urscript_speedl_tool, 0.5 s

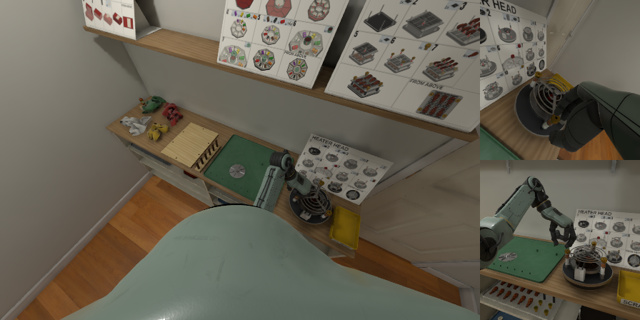R 283 769 331, -1 100 1, 92 1 -40, 32, tips 20 31 149, 31 82 150, 8 82 150, -14 48 80. Base. Camera 1807, 0 83 56, 100 0 0

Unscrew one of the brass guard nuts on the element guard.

speedl(in_tool([-0.001, 0.037, 0.009, 0.01, -0.01, 0.13]), a=5)
rq_move(183)
set_thumb([0.000, 0.000, 0.000])
set_index([0.000, 0.000, 0.000])
set_middle([0.000, 0.000, 0.000])
set_ring([0.000, 0.000, 0.000])
set_base([0.000, 0.000, 0.000])
